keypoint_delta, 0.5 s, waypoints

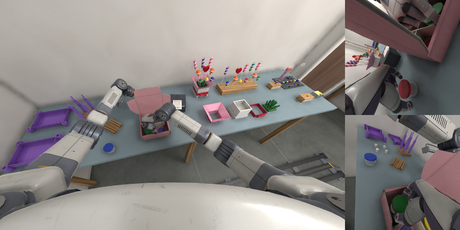R -146 619 340, -11 98 -18, -85 0 52, 30, tips 15 15 124, 15 76 125, 6 45 62, -10 43 56, -22 42 51. L -191 625 557, 7 93 37, -98 0 18, 45, tips 15 -6 124, 15 -88 125, 6 -43 74, -10 -40 66, -21 -39 59. Base. Head 0 54. Camera 668, 0 81 59, 100 0 0

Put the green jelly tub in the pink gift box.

R500503500496500502504500498t499499500i500501500m500500500r500500500l500500500 L500500500508500498492500502t500494500i500505500m500500499r500500500l500500500 B500500500 E501500
